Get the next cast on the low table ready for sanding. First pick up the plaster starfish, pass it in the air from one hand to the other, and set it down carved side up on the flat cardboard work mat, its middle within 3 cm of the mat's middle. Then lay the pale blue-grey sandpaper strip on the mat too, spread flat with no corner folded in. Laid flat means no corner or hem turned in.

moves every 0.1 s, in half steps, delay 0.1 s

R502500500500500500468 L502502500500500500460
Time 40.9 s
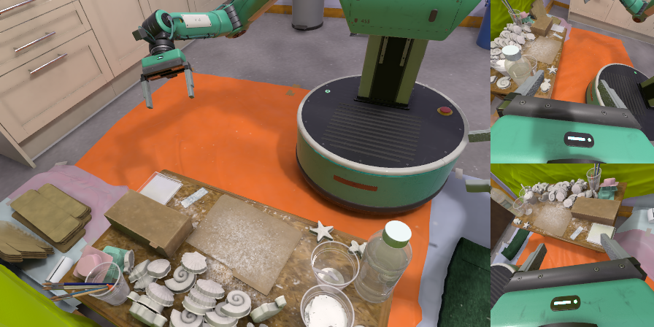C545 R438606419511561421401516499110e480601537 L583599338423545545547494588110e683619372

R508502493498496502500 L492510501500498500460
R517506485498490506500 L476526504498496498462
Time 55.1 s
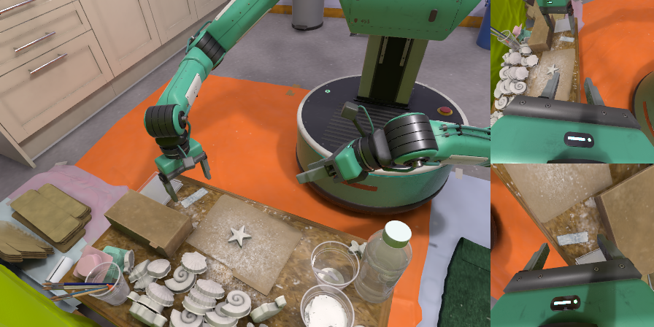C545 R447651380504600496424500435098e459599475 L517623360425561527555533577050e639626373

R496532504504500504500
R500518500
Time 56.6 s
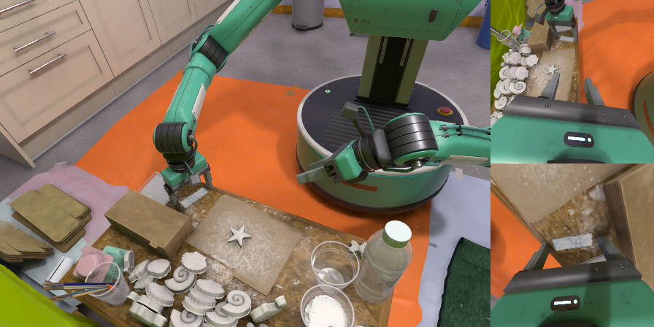C545 R446662382500600500423500436098e461602474 L517623360425561527555533577050e639627373

R500510500
R500500500
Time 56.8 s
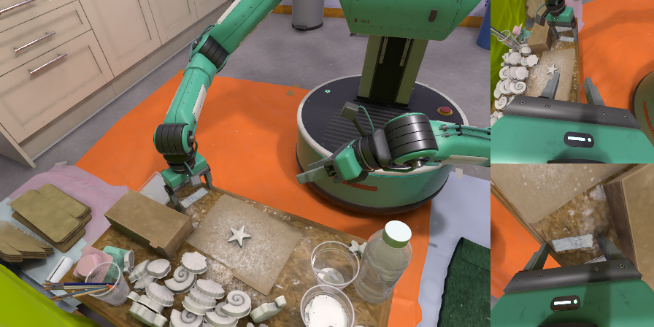C545 R446662381500600500423500436098e461602473 L517623360425561527555533577050e639626373

hold
hold
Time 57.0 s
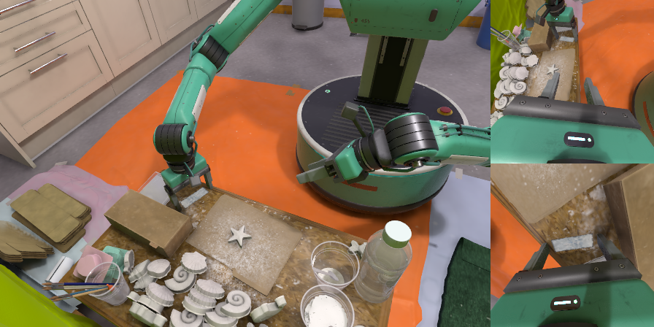C545 R446662381500600500423500436098e461602473 L517623360425561527555533577050e639627373

hold
hold
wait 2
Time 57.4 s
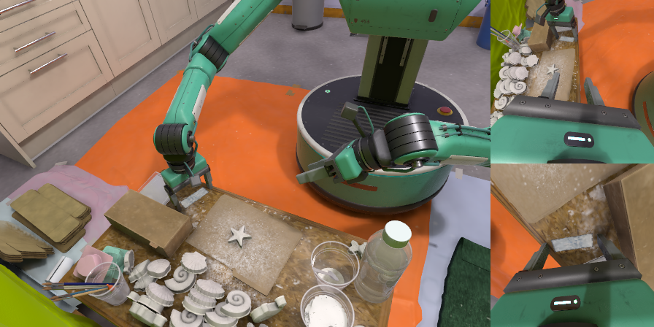C545 R446662381500600500423500436098e461602473 L517623360425561527555533577050e639627373

R500502500500500500479
hold
hold
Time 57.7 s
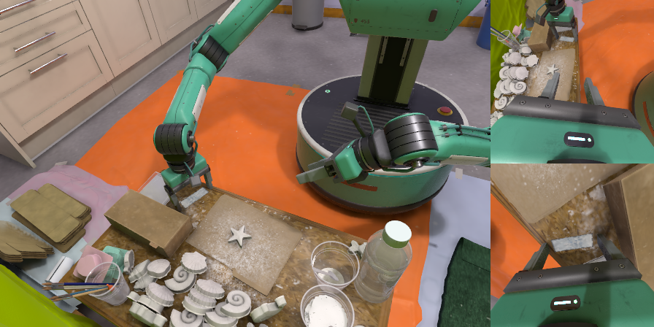C545 R446662381500600500423500436097e461602473 L517623360425561527555533577050e639627373

R500502500
R502502500498500500497
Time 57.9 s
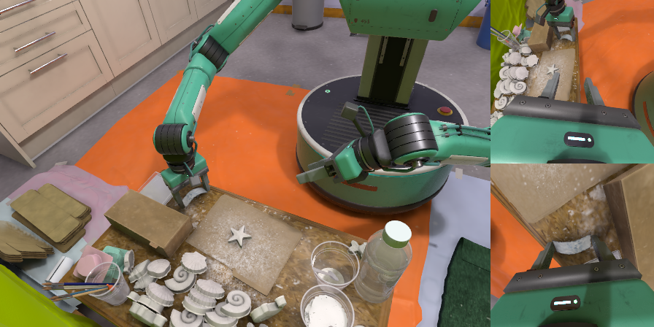C545 R446662381500600500423500436077e461602473 L517623360425561527555533577050e639627373

hold
hold
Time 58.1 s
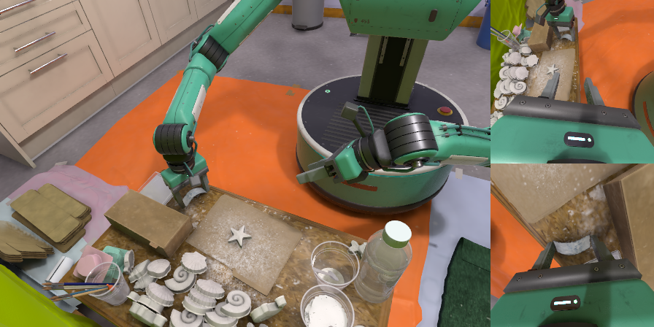C545 R446662381500600500423500436074e461602473 L517623360425561527555533577050e639627373

hold
R502486500
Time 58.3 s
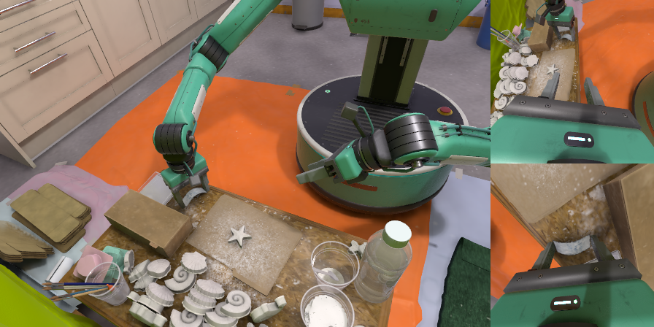C545 R446662381500600500423500436074e461602474 L517623360425561527555533577050e639627373

R504468498
R517454481500496500503
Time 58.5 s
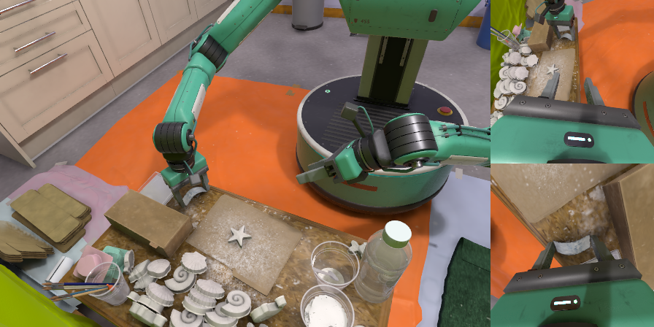C545 R446660381500600500423500436074e461601474 L517623360425561527555533577050e639627373

R535454461500492500500
R550472442500488502500
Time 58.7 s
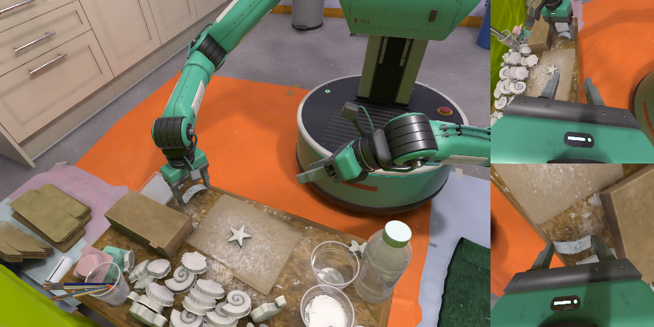C545 R449655379500600500425500434077e460600473 L517623360425561527555533577050e639627373

R559492431500484502497
R565502429500484500500
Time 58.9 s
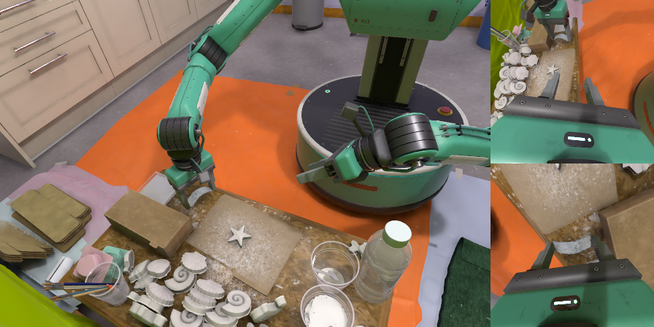C545 R454653372500600500428500430077e461600467 L517623360425561527555533577050e639627373

R559508433500486500500e533510429
R544522451500490500500
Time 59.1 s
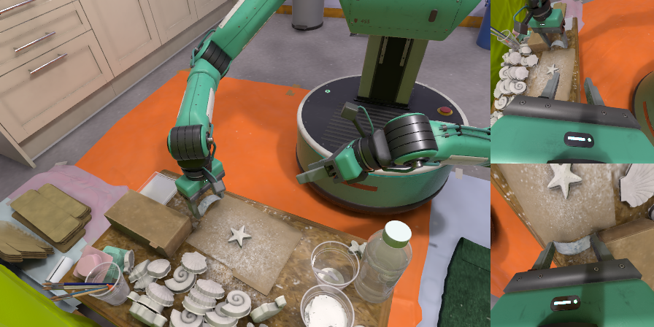C545 R461653364500600500432500426074e463601459 L517623360425561527555533577050e639627373

R526536472500494500500
R511534487
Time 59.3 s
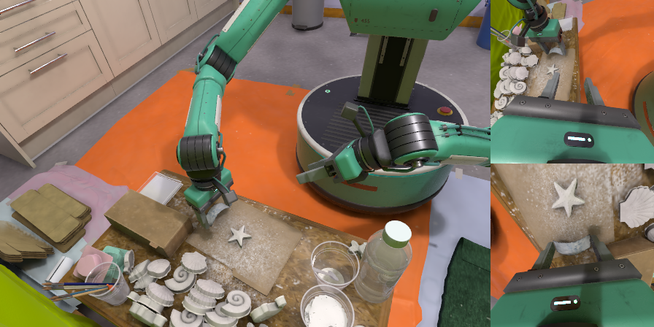C545 R465656360500600500435500424074e467602453 L517623360425561527555533577050e639626373

R504526496500498500503
R500516502
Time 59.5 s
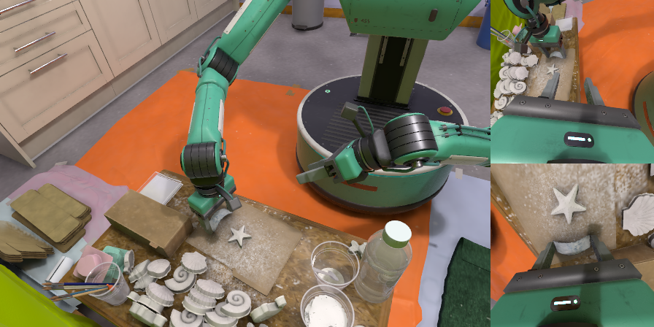C545 R466660358500600500436500424076e468603452 L517623360425561527555533577050e639626373

R500508502498500502519
R500504500
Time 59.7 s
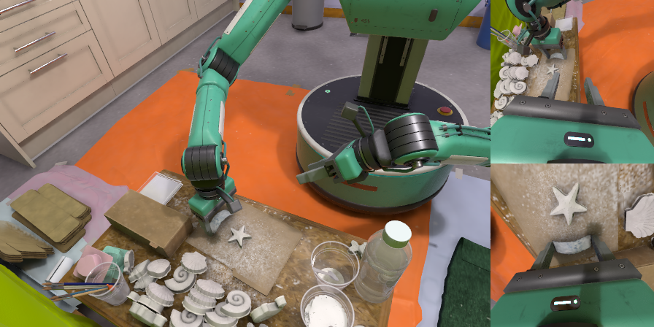C545 R466661358500600500436500423087e469603451 L517623360425561527555533577050e639626373

R500502500500500500500
hold
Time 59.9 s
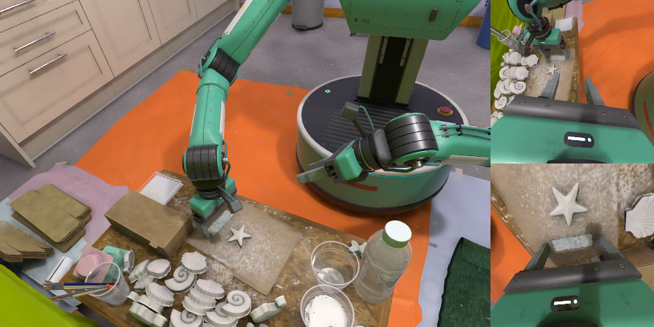C545 R466661358499600500436499423096e469604452 L518623360425561527555533577050e639626373

hold
hold
R500480502
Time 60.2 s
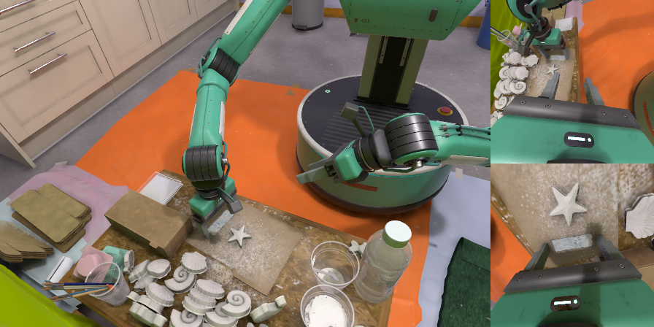C545 R466661358500600500436500423096e469604452 L517623360425561527555533577050e639626373

R502458502498500502500
R505438508490500507500
